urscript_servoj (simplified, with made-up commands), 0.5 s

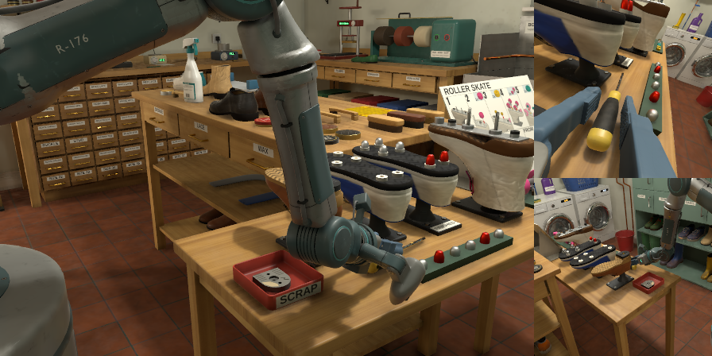R joints 35 61 107 152 55 11, 659 -318 39, 90 -15 -42, -20 -98 -7, 35. Torso joints 176. Camera -144 -575 447, 79 53 -31, 55 -84 -3
servoj([0.6045, 1.0690, 1.8645, 2.6531, 0.9567, 0.1843])
rq_move(154)
set_torso([0.176])

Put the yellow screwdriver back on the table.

servoj([0.6098, 1.0198, 1.9215, 2.6885, 0.9540, 0.0887])
